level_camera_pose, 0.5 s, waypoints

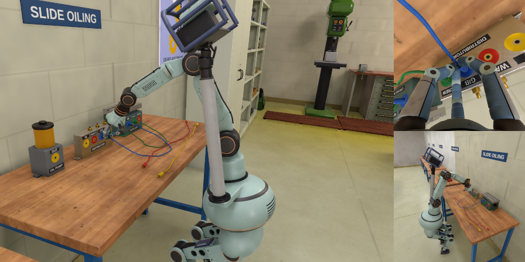R -431 493 1342, -51 84 18, -86 -49 -17, 10, tips 0 -11 149, 19 -6 145, -6 -5 145. Base. Camera 575, 2 32 95, 100 -5 0
R392623585449584518414451483010t500500500i500500500m500500500 B500500500

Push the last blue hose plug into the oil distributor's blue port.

R392624585447583519415450482000t500501495i489508497m501507497
